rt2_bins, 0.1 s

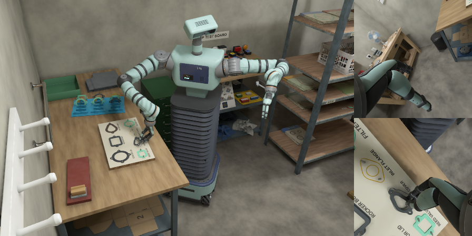R 534 -202 43, 47 -58 -67, -42 52 -74, 0, tips 13 34 104, 19 43 105, 3 43 105. L 322 459 223, 0 0 -100, -100 0 0, 81, tips 13 10 103, 18 -89 104, 3 -89 105. Base. Camera 1857 388 1126, -81 -23 -54, -28 96 1

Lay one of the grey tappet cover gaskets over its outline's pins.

0 128 128 127 128 128 128 255 128 128 128 128 128 128 128 128 128 128 128 128 128 128 128 0 128 128 128 128 128 128 128 128 128 128 128 128
